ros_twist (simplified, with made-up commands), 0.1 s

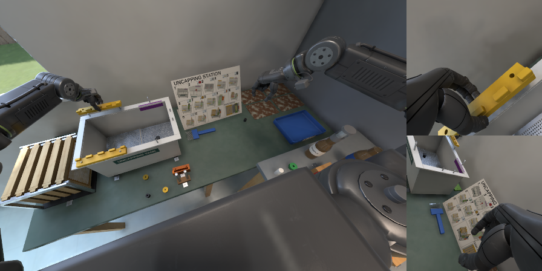R 424 -359 366, 0 0 -100, 82 57 0, 21, tips 13 16 105, 13 63 105, 5 36 62, -8 34 55, -18 33 50. L 703 277 262, -3 2 -100, -100 2 3, 26, tips 12 -19 104, 19 -58 105, 5 -58 105, -8 -36 47, -18 -35 43. Base. Head -19 57. Camera 121 -25 716, 51 -18 -84, -33 -94 0

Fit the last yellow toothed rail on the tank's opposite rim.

right_twist: {linear: {x: 0.000, y: 0.000, z: 0.000}, angular: {x: 0.00, y: 0.00, z: 0.00}}
right_gripper: {position: 0.021}
right_thumb: {thumb_x: 0.000, thumb_y: 0.000, thumb_z: 0.000}
right_index: {index_x: 0.000, index_y: 0.000, index_z: 0.000}
right_middle: {middle_x: 0.000, middle_y: 0.000, middle_z: 0.000}
right_ring: {ring_x: 0.000, ring_y: 0.000, ring_z: 0.000}
right_little: {little_x: 0.000, little_y: 0.000, little_z: 0.000}
left_twist: {linear: {x: 0.002, y: 0.000, z: -0.008}, angular: {x: 0.00, y: 0.00, z: 0.00}}
left_gripper: {position: 0.012}
left_thumb: {thumb_x: 0.000, thumb_y: 0.000, thumb_z: 0.000}
left_index: {index_x: 0.000, index_y: 0.000, index_z: 0.000}
left_middle: {middle_x: 0.000, middle_y: 0.000, middle_z: 0.000}
left_ring: {ring_x: 0.000, ring_y: 0.000, ring_z: 0.000}
left_little: {little_x: 0.000, little_y: 0.000, little_z: 0.000}
cmd_vel: {linear: {x: 0.000, y: 0.000}, angular: {z: 0.00}}
head: {pan: 0.00, tilt: 0.00}
